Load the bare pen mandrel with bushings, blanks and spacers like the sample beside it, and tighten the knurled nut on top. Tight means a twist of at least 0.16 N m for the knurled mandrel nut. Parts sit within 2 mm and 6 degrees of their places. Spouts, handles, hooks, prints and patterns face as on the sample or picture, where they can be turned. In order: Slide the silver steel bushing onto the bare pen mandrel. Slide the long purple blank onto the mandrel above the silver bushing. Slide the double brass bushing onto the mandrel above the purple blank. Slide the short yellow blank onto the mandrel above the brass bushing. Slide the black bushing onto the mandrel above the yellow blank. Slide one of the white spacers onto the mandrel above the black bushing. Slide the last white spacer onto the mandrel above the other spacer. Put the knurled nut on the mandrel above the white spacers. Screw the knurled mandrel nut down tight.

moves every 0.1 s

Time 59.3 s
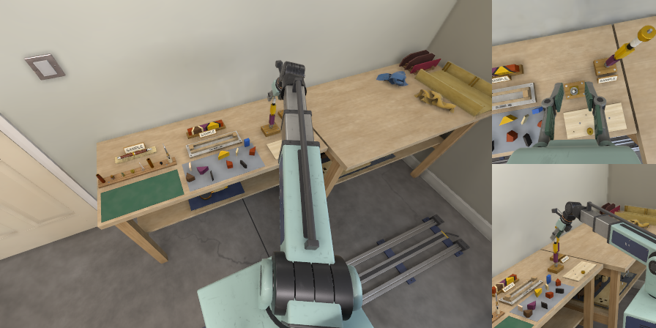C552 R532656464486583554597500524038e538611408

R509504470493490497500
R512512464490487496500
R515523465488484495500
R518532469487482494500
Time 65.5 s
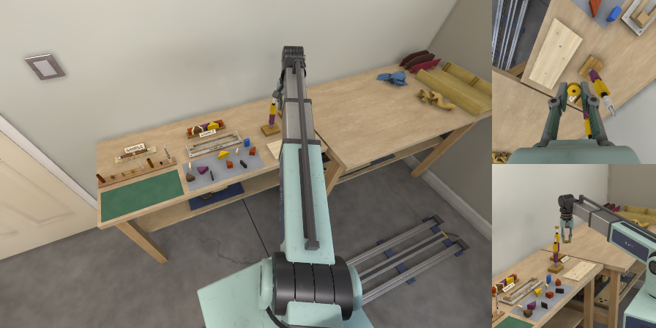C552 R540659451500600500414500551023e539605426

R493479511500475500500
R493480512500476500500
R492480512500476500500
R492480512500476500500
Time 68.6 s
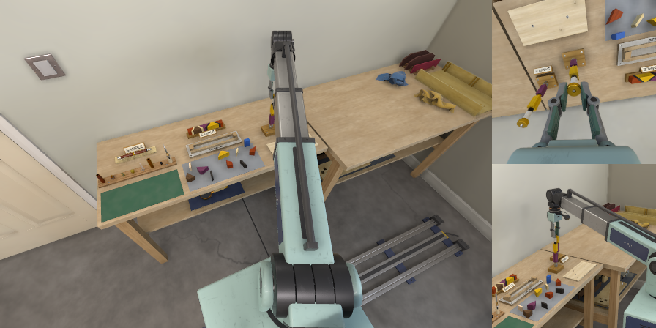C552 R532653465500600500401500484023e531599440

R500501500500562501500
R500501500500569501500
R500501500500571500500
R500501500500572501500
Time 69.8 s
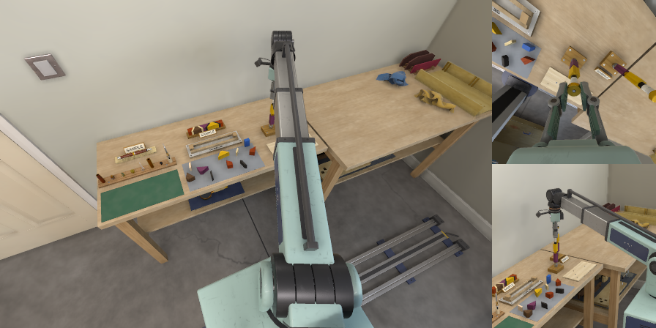C552 R532653465500600500560500580023e531599440

R500501500500571500500
R500501500500567500500
R500501500500549500500
R500501500500528500500
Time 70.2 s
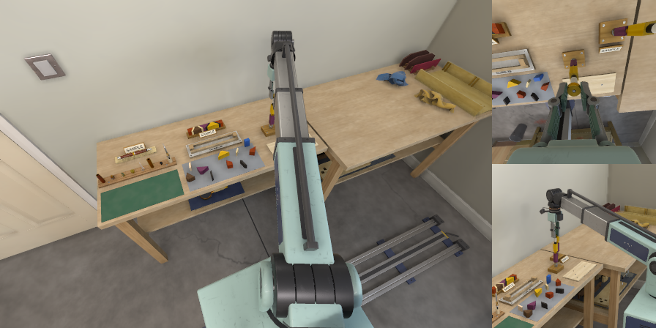C552 R532653465500600500597500525023e531599440

hold
hold
hold
hold
R500501500500499500511
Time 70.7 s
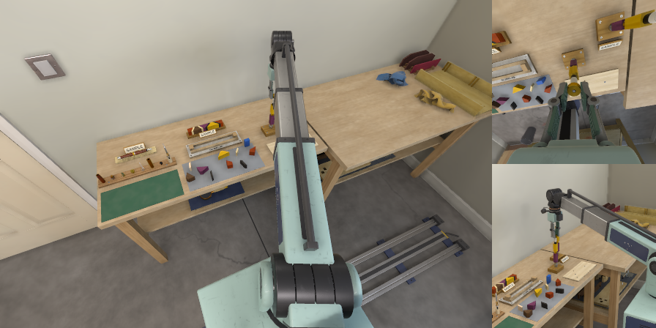C552 R532653465500600500598500519023e531599440

hold
hold
hold
hold
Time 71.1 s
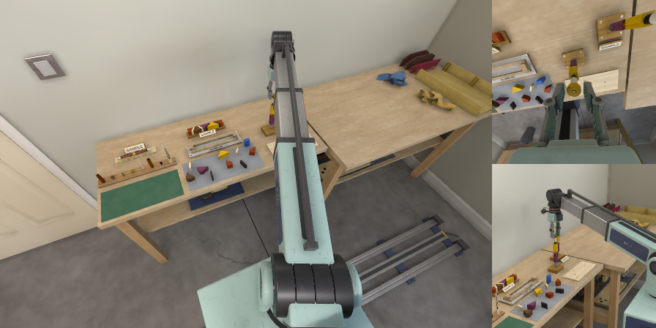C552 R532653465500600500598500520034e531600440

hold
R500500500500487500500
R500500500500465500500
R500500500500445500500
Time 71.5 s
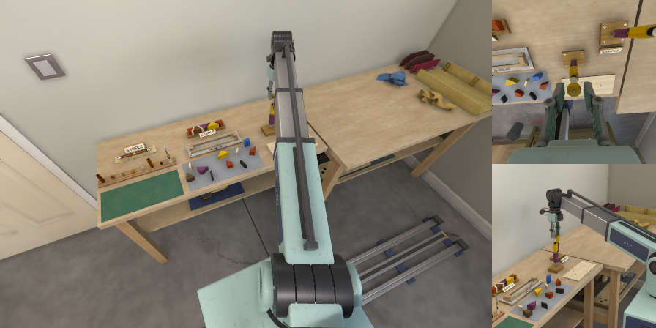C552 R532653465500600500592500540034e531600440

R500500500500433500500
R500500500500428500500
R500500500500427500500
R500500500500426500500
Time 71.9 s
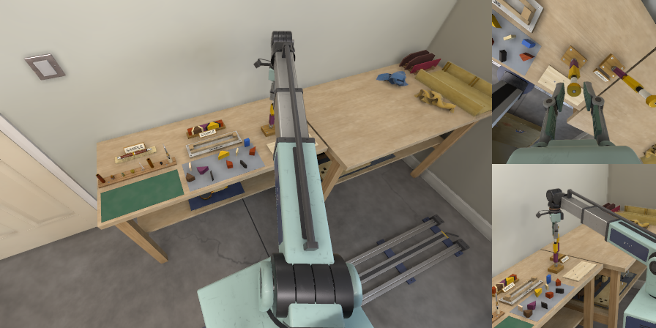C552 R532653465500600500535500594034e531600440

R500500500500426500500
R500500500500426500500
R500500500500426500500
R500500500500426500500
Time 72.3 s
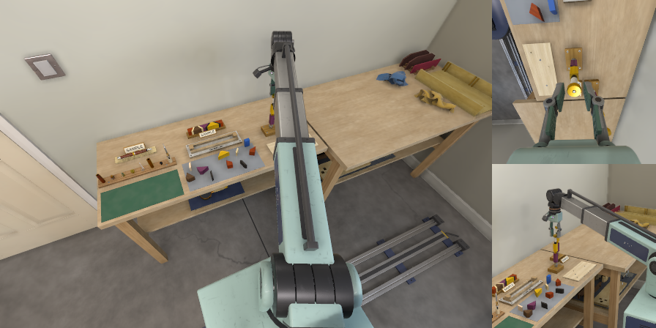C552 R532653465500600500454500589034e531600440

R500500500500426500500
R500500500500426500500
R500500500500426500500
R500500500500426500500
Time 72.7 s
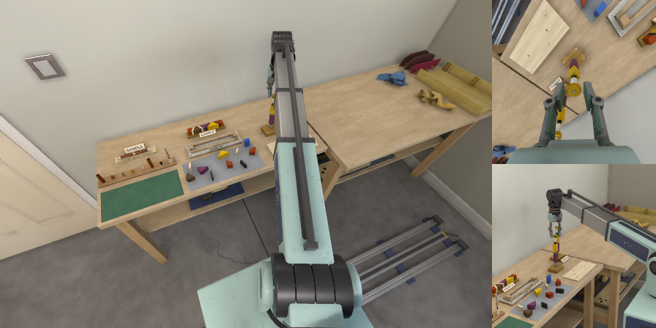C552 R532653465500600500403500526034e531600440

R500500500500426500500
R500500500500426500500
R500500500500426500500
R500500500500426500500
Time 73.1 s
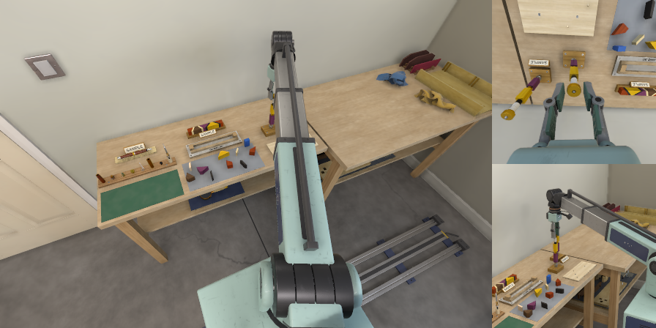C552 R532653465500600500416500445034e531600440

R500500500500426500500
R500500500500426500500
R500500500501427500500
R500500500501427500500
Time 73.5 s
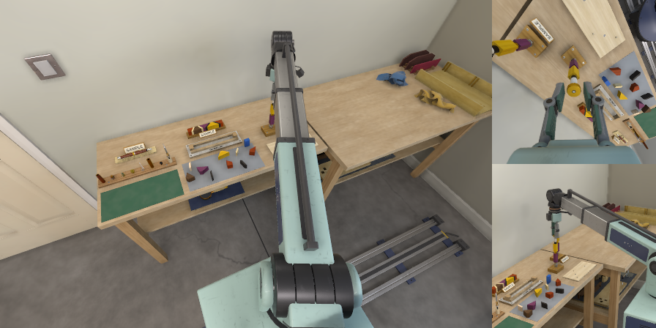C552 R532653465500600500484500401034e531600440

R500499500501426500500
R500499500500426499500
R500500500500426499500
R500500500500426499500
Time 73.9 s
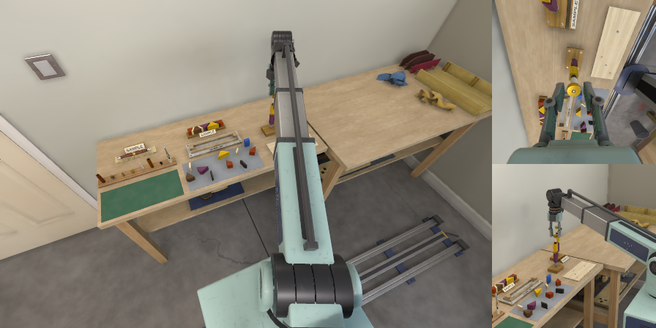C552 R532653465500600500562500422034e531599440

R500500500500426500500
R500500500500439500500
R500500500500461500500
hold
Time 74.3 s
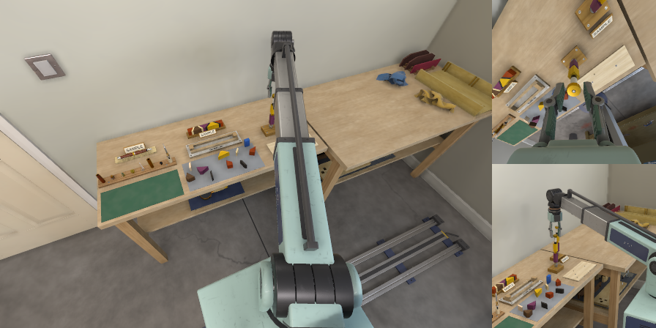C552 R532653465500600500596500473034e531599440

hold
R500500500500498500479
hold
hold
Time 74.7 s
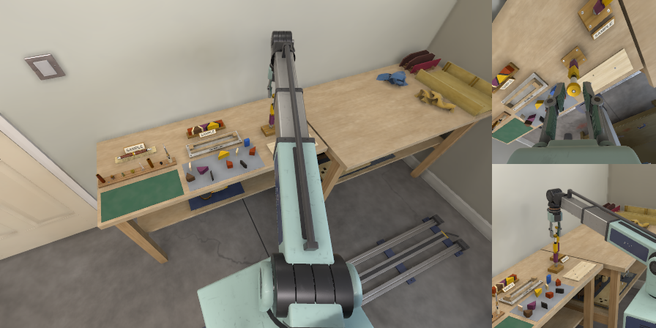C552 R532653465500600500597500477025e531599440

hold
hold
hold
R500500500500513500500
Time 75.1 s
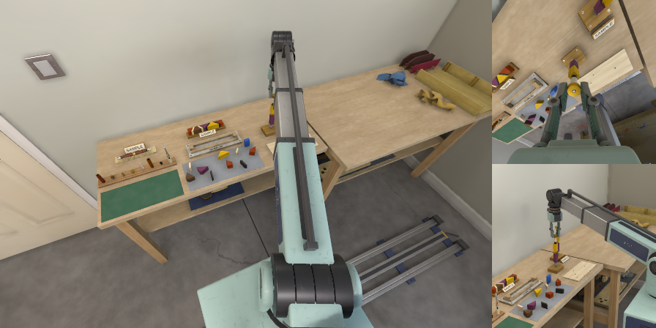C552 R532653465500600500597500476023e531599440

R500500500500535500500
R500500500500556500500
R500500500500567500500
R500500500500572500500
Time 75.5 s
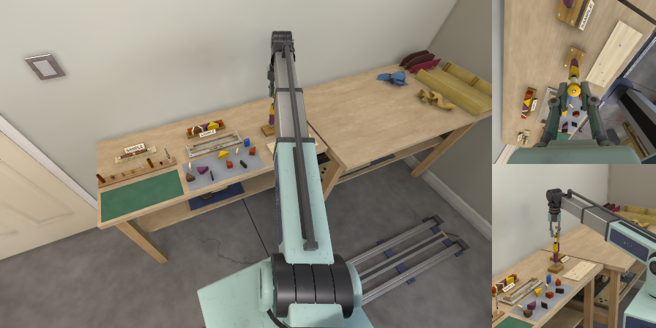C552 R532653465500600500567500426023e531599440

R500500500500573500500
R500500500500574500500
R500500500500574501500
R500500500500574501500
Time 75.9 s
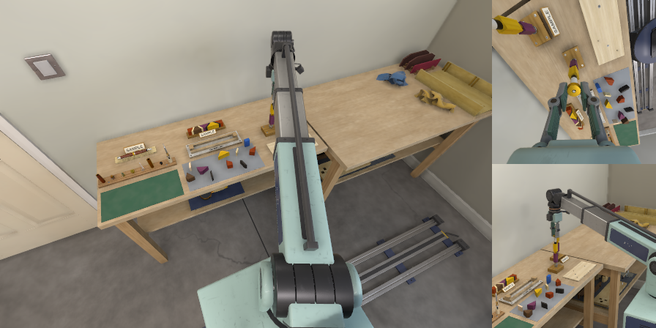C552 R532653465500600500490500400023e531599440

R500500500500574500500
R500500500500574500500
R500500500500574500500
R500500500500574500500
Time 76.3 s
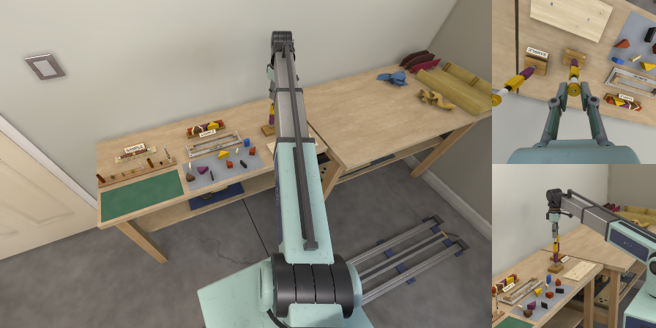C552 R532653465500600500420500440023e531600440

R500500500500574500500
R500500500500574500500
R500500500500574500500
R500500500500574500500
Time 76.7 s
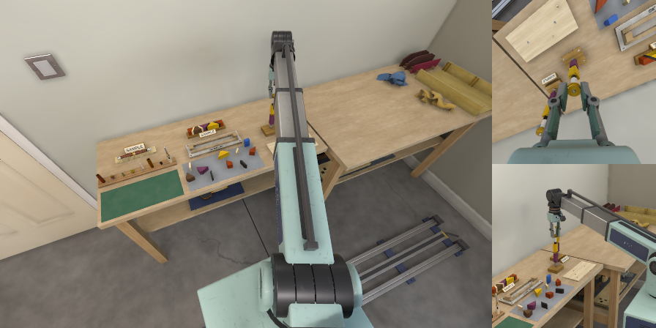C552 R532653465500600500402500520023e531600440

R500500500500574500500
R500500500500574500500
R500500500500574500500
R500500500500574500500
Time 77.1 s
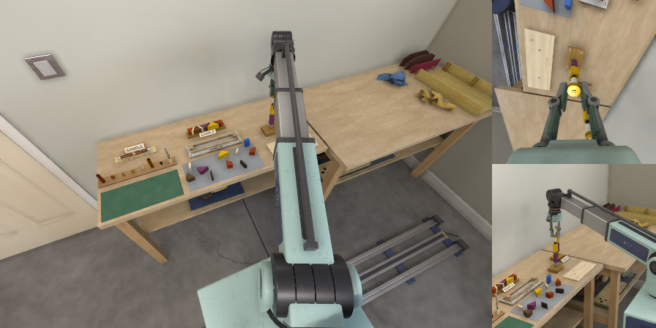C552 R532653465500600500449500586023e531600440

R500500500500574500500
R500500500500574500500
R500500500500574500500
R500500500500574500500
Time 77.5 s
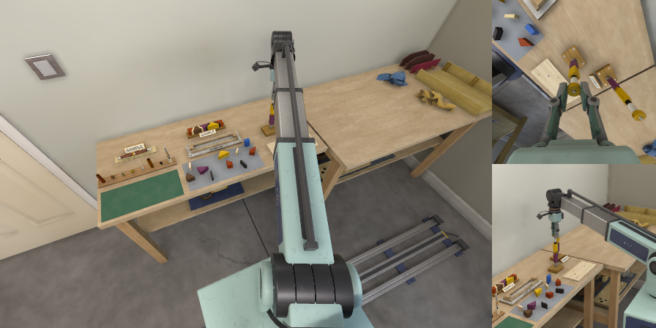C552 R532653465500600500529500596023e531600440

R500500500500574500500
R500500500500574500500
R500500500500574500500
R500500500500561500500
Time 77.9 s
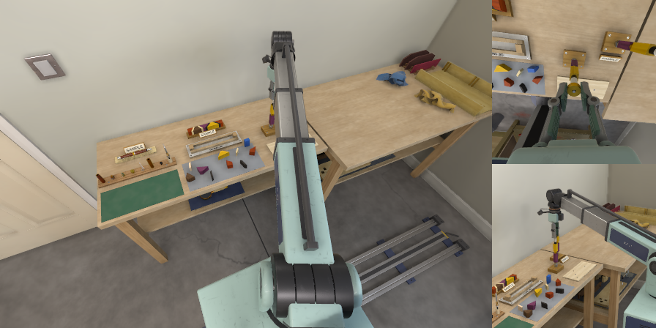C552 R532653465500600500590500543023e531600440

R500500500500539500500
hold
hold
R500500500500502500500
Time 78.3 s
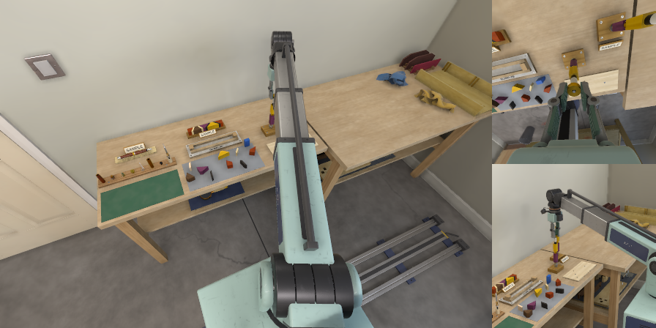C552 R532653465500600500598500520023e531600440

hold
hold
R500500500500500500511
hold
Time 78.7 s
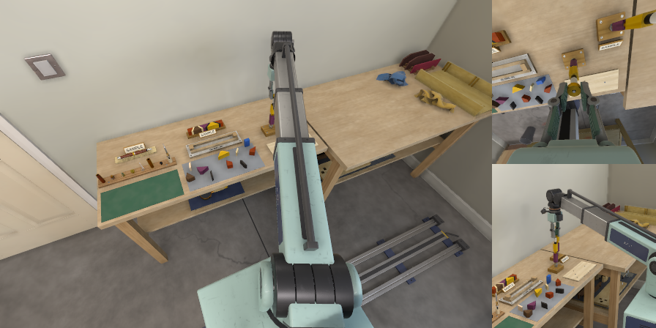C552 R532653465500600500598500520026e531600440

hold
hold
R500500500500496500500
R500500500500477500500
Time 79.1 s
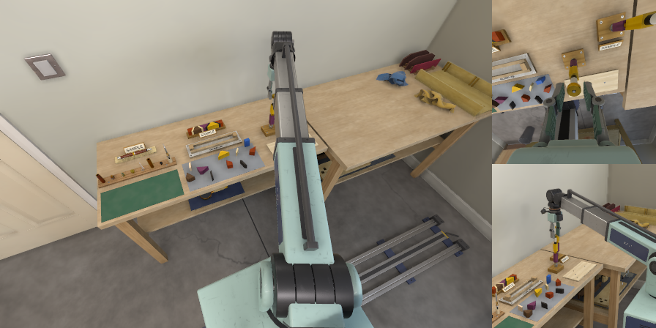C552 R532653465500600500598500522034e531600440

R500500500500455500500
R500500500500437500500
R500500500500429500500
R500500500500427500500
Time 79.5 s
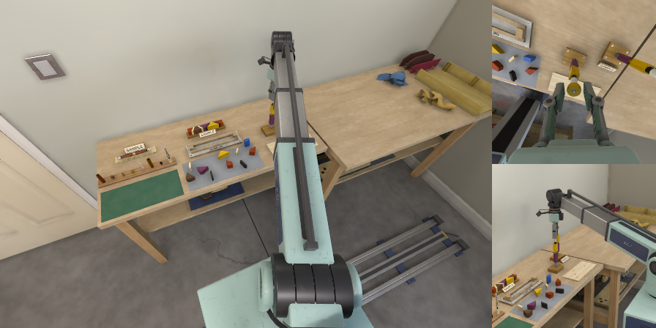C552 R532653465500600500562500578034e531600440

R500500500500426500500
R500500500500426500500
R500500500500426500500
R500500500500426500500
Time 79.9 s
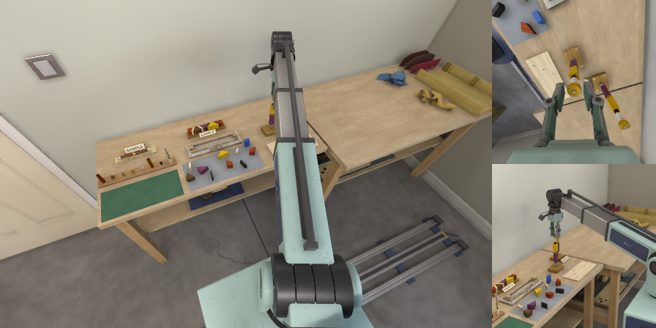C552 R532653465500600500484500599034e531600440

R500500500500426500500
R500500500500426500500
R500500500500427500500
R500500500500427500500
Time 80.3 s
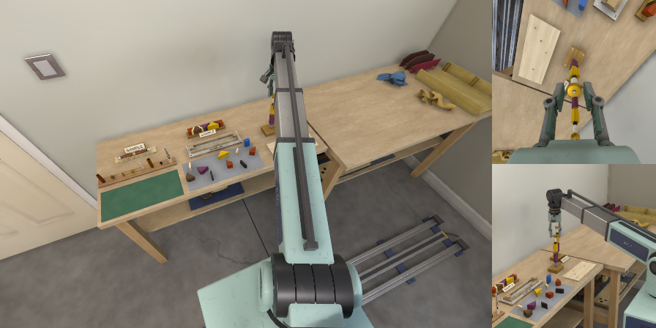C552 R532653465500600500416500554034e531600440

R500500500500426500500
R500500500500426500500
R500500500500426500500
R500500500500426500500
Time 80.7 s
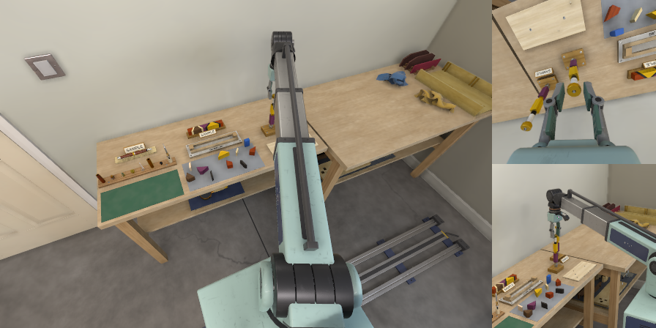C552 R532653465500600500403500474034e531600440

R500500500500426500500
R500500500500426500500
R500500500500426500500
R500500500500426500500
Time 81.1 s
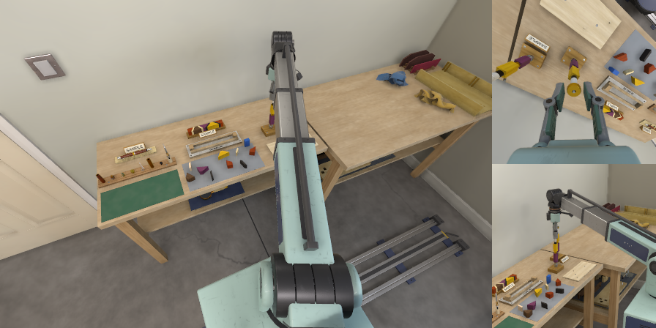C552 R532653465500600500454500411034e531600440

R500500500500426500500
R500500500501426500500
R500500500501426500500
R500500500501426500500
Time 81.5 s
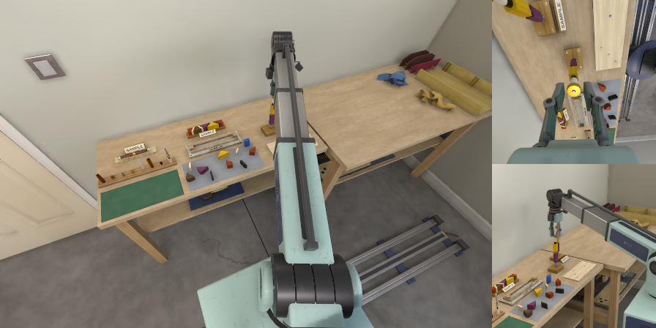C552 R532653465500600500535500406034e531600440

R500500500500426499500
R500500500500426499500
R500500500500430500500
R500500500500450500500
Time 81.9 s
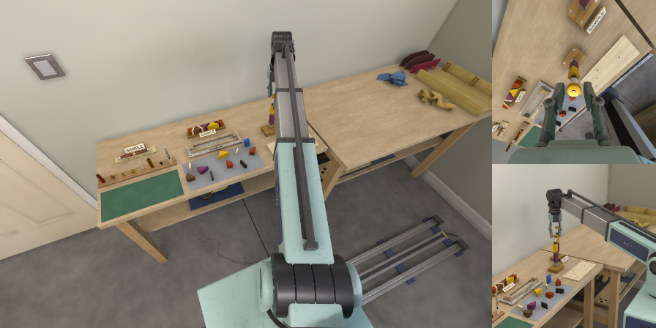C552 R532653465500600500592500461034e531600440

R500500500500472500500
hold
R500500500500497500479
hold
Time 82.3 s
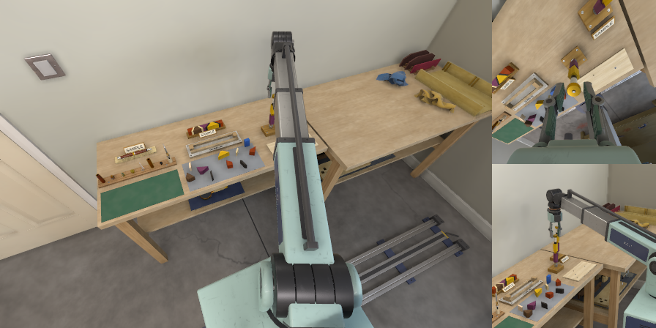C552 R532653465500600500597500476033e531600440

hold
R500500500500500500500
R500500500
hold
R500500500500504500500
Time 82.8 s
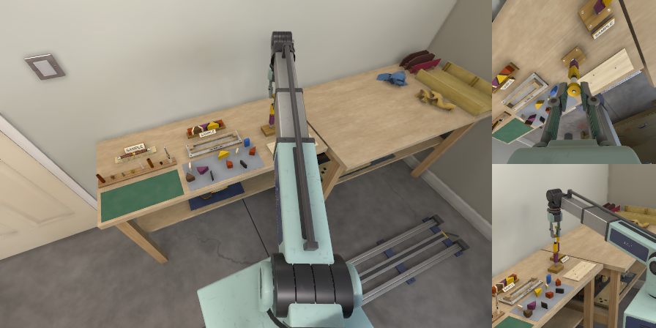C552 R532653465500600500597500476023e531600440

R500500500500523500500
R500500500500545500500
R500500500500563500500
R500500500500570500500
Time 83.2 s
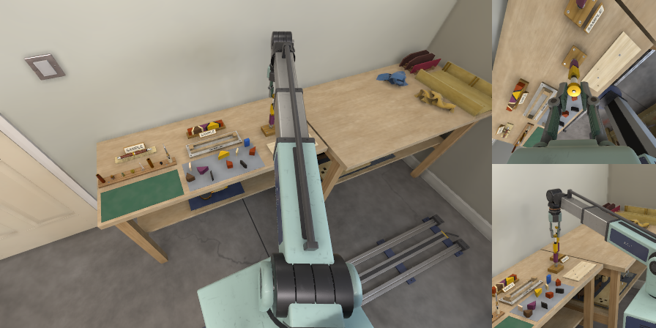C552 R532653465500600500581500441023e531600440

R500500500500573500500
R500500500500574500500
R500500500500574500500
R500500500500574500500
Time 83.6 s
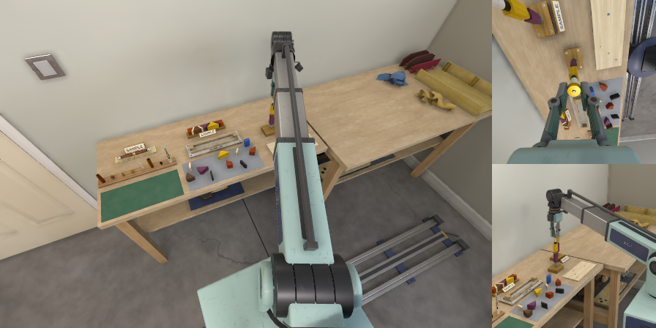C552 R532653465500600500511500401023e531600440

R500500500500574500500
R500500500500574500500
R500500500500574500500
R500500500500574500500
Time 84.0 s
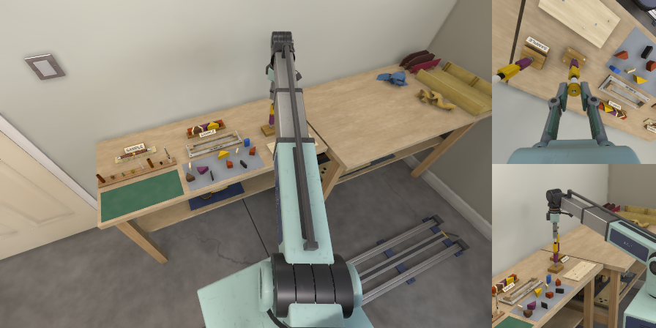C552 R532653465500600500434500425023e531600440

R500500500500574500500
R500500500500574500500
R500500500500574500500
R500500500500574500500
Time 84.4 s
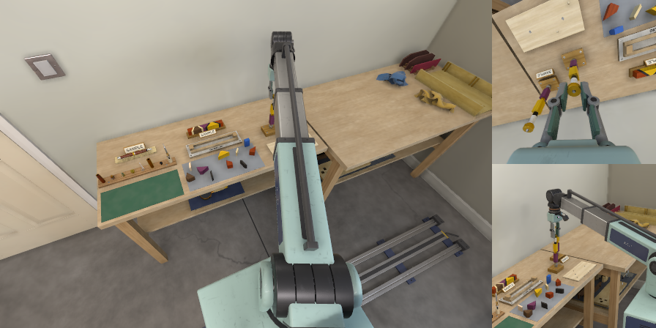C552 R532653465500600500400500499023e531600440

R500500500501574500500
R500500500501574500500
R500500500500574500500
R500500500500574500500
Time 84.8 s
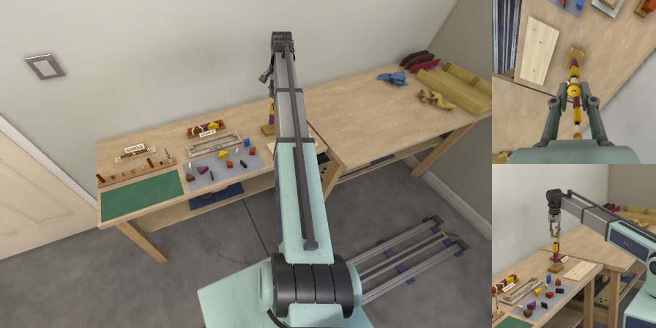C552 R532653465500600500432500573023e531600440

R500500500500574501500
R500500500500574500500
R500500500500574500500
R500500500500574500500
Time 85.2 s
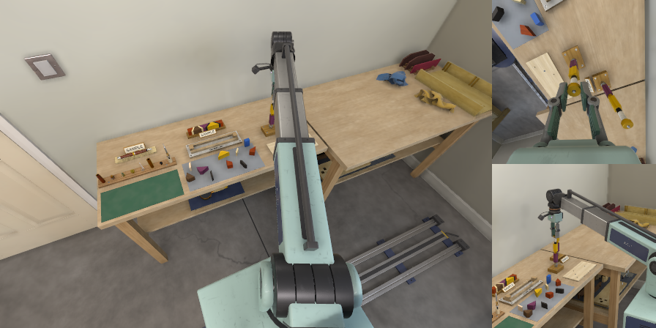C552 R532653465500600500509500600023e531600440

R500500500500574500500
R500500500500574500500
R500500500500574500500
R500500500500570500500
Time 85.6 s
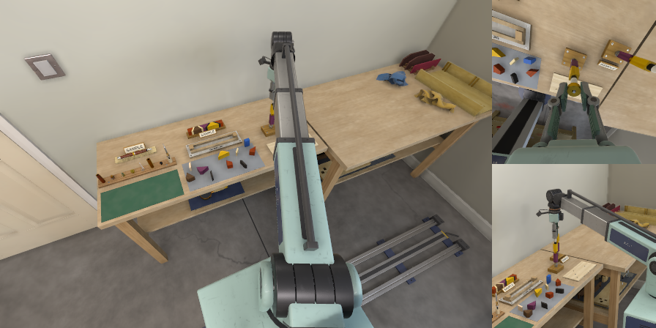C552 R532653465500600500580500560023e531600440

R500500500500551500500
hold
hold
hold
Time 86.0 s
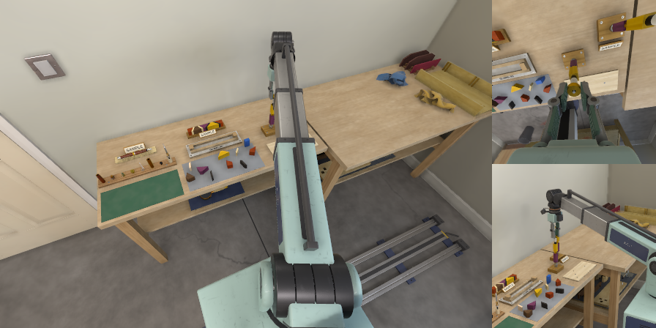C552 R532653465500600500598500521023e531600440

hold
hold
R500500500500500500511
hold
hold
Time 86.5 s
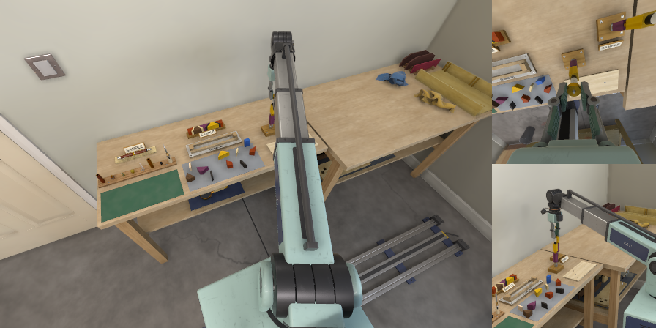C552 R532653465500600500598500520027e531600440

hold
hold
hold
R500500500500488500500
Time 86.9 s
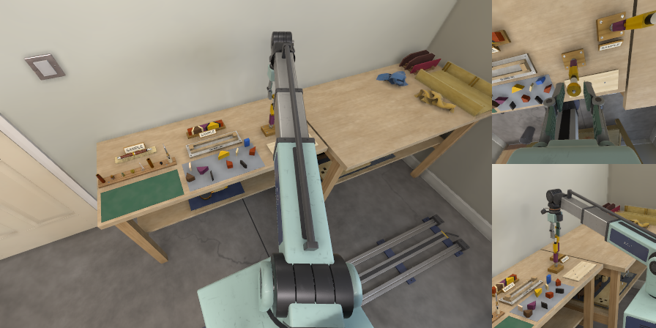C552 R532653465500600500598500520034e531600440

R500500500500466500500
R500500500500445500500
R500500500500433500500
R500500500500428500500
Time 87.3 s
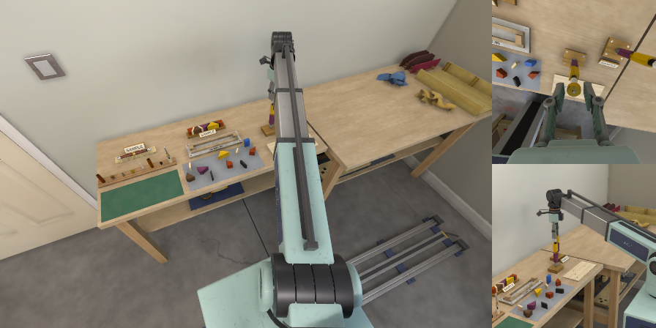C552 R532653465500600500570500571034e531600440

R500500500500426500500
R500500500500426500500
R500500500500426500500
R500500500500426500500
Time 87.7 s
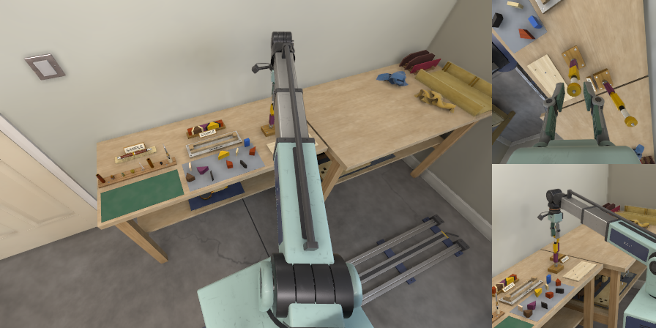C552 R532653465500600500494500600034e531600440

R500500500500426500500
R500500500500426500500
R500500500500426500500
R500500500500426500500
